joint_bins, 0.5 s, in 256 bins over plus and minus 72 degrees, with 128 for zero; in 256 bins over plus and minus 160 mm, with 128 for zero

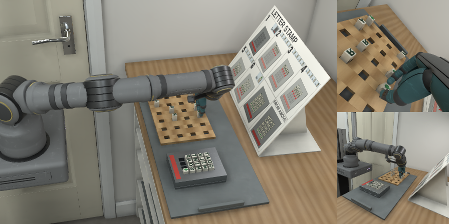R joints 31 71 63 47 -20 80 -86, 590 26 43, 0 1 -100, 0 100 1, 6, tips 13 26 105, 13 53 106, 5 36 62. Torso joints 533. Base. Camera 231 -1017 913, 19 76 -63, 98 -22 3

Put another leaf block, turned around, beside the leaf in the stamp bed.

128 128 128 128 128 128 128 0 129 134 126 129 121 126 128 128 126 128 128 128 128
